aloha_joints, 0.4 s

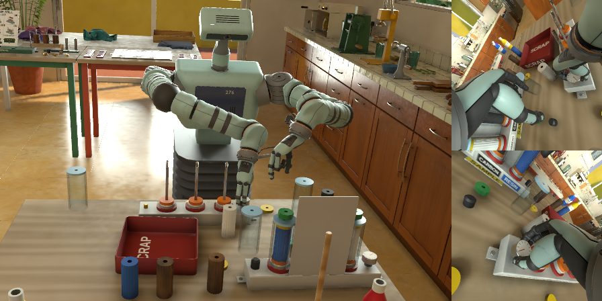R joints 109 22 -94 81 95 -100 143, 577 32 867, 0 0 -100, 91 -42 0, 28, tips 13 19 104, 20 59 106, 5 59 105. L joints 86 50 -48 79 112 -84 14, 632 118 981, 0 0 -100, -59 81 0, 34, tips 13 -7 104, 13 -71 106, 5 -36 62. Torso joints 175. Base. Camera 1814 -223 1518, -92 14 -37, 13 99 7
[1.495, 0.874, -0.839, 1.382, 1.949, -1.463, 0.253, 0.42, 0.013, -0.007, 0.104, 0.013, -0.071, 0.106, 0.005, -0.036, 0.062, 1.905, 0.384, -1.641, 1.409, 1.664, -1.744, 2.494, 0.34, 0.013, 0.019, 0.104, 0.020, 0.059, 0.106, 0.005, 0.059, 0.105, 0.175, 0.000, 0.000, 0.000]

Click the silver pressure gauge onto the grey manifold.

[1.496, 0.868, -0.839, 1.369, 1.950, -1.463, 0.246, 0.43, 0.013, -0.007, 0.104, 0.013, -0.071, 0.106, 0.005, -0.036, 0.062, 1.883, 0.371, -1.648, 1.391, 1.640, -1.727, 2.486, 0.15, 0.016, 0.053, 0.090, 0.018, 0.041, 0.100, 0.004, 0.043, 0.098, 0.174, 0.000, 0.000, 0.000]
